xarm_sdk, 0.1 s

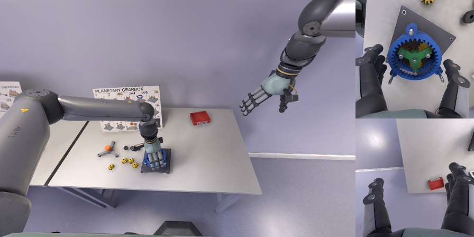R 529 -327 396, 0 0 -100, 0 100 0, 126, tips 0 -75 145, 23 74 147, 0 74 147, -23 74 147. L 483 135 88, -2 0 -100, 94 35 -2, 122, tips 0 71 145, 23 -69 147, 0 -69 147, -23 -69 147. Base. Camera 137 1 751, 68 2 -73, 2 -100 0
right.set_servo_cartesian([528.7, -326.5, 395.8, -180.0, -0.1, 180.0])
right.set_gripper_position(850)
right.move_thumb(0.0, -75.3, 145.1)
right.move_index(23.0, 73.7, 146.7)
right.move_middle(0.0, 73.7, 146.7)
right.move_ring(-23.0, 73.7, 146.7)
left.set_servo_cartesian([483.1, 134.7, 87.7, -178.9, -0.6, 110.7])
left.set_gripper_position(820)
left.move_thumb(0.0, 70.7, 145.1)
left.move_index(23.0, -68.9, 147.0)
left.move_middle(0.0, -68.7, 146.9)
left.move_ring(-23.0, -68.6, 146.8)
base.move(0.0, 0.0, 0.0)

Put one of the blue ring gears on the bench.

right.set_servo_cartesian([528.3, -326.3, 396.2, -179.9, -0.1, 179.9])
right.move_index(23.0, 73.6, 146.8)
right.move_middle(0.0, 73.6, 146.8)
left.set_servo_cartesian([482.7, 134.8, 85.8, -179.1, -0.4, 110.6])
left.move_thumb(0.0, 70.9, 144.9)
left.move_index(23.0, -68.6, 147.2)
left.move_middle(0.0, -67.8, 147.1)
left.move_ring(-23.0, -68.9, 146.8)
base.move(-0.1, 0.1, 0.0)
